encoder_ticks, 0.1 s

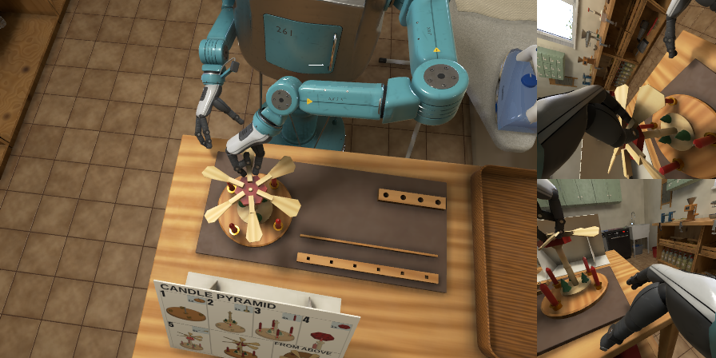R joints -28 0 -3 144 6 -49 52, 367 -168 86, 46 59 -66, 81 -58 4, 96, tips 15 -12 123, 21 106 124, 4 106 125. L joints 106 14 -101 104 54 -57 26, 510 -49 212, 44 19 -88, -36 93 2, 5, tips 15 -31 124, 16 -59 126, 7 -44 63. Torso joints 300. Base. Camera 793 92 1034, -32 -10 -94, -23 97 -3
1727,2051,2017,3689,2112,1491,2645,96,15,-12,123,21,106,124,4,106,125,3258,2213,901,3236,2667,1396,2344,5,15,-31,124,16,-59,126,7,-44,63,300,0,0,2048

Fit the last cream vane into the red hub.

1727,2051,2017,3689,2112,1491,2645,96,15,-12,123,21,106,124,4,106,125,3258,2213,901,3236,2667,1396,2344,15,15,-26,124,15,-66,126,7,-43,67,300,0,0,2048
